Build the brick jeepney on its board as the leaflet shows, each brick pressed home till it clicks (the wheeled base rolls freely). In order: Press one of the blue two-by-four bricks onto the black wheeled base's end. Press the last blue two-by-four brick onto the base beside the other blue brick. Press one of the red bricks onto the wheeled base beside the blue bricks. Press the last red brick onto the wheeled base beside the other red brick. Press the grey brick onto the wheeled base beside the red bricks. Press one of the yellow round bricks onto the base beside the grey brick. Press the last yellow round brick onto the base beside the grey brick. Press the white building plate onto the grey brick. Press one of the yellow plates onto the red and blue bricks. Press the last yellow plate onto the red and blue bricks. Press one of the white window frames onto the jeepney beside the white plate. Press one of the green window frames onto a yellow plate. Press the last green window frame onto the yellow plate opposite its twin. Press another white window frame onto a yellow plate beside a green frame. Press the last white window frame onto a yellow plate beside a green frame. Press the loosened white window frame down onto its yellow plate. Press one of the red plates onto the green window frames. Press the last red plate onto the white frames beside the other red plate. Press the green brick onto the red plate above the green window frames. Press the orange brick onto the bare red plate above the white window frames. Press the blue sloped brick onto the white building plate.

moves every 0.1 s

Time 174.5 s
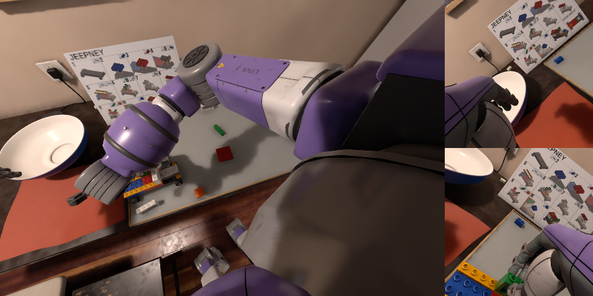C561 R430619294498600502462497592010t515534624i525558625m507559625r490544556e492550320 L369591266500600500519500402096t515512623i521394624m504394625r487393622e394533172 E459561

hold
hold
hold
hold
hold
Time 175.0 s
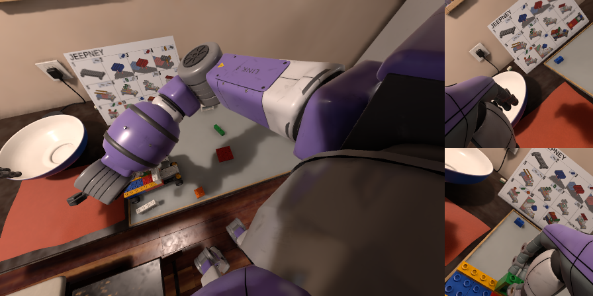C561 R430619294499600502462497592010t515534624i525558625m507559625r490544556e493550320 L369591266500600500519500402096t515512623i521394624m504394625r487393622e394533172 E459561

Rt502513496i498494498m499494498
R500500500t500499500i500499500m500499500
Ri500501500m500501500
Rt500499500i500501500m500501500
Rt500499500i500502500m500502500
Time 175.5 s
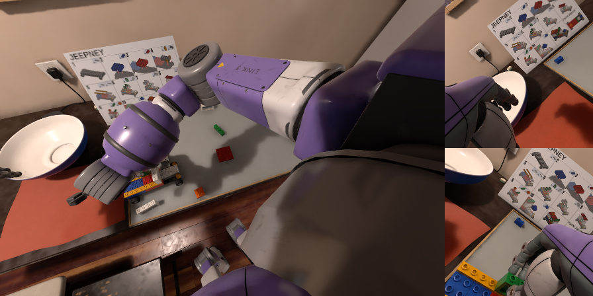C561 R430619294499600502462497592014t515531625i525560626m507561626r490544556e493550320 L369591266500600500519500402096t515512623i521394624m504394625r487393622e394533172 E459561

Rt500498500i500503500m500503500
Rt500492499i500508499m500508499r500498504
Rt500494500r500497506
Ri499505500m500504500r500497507
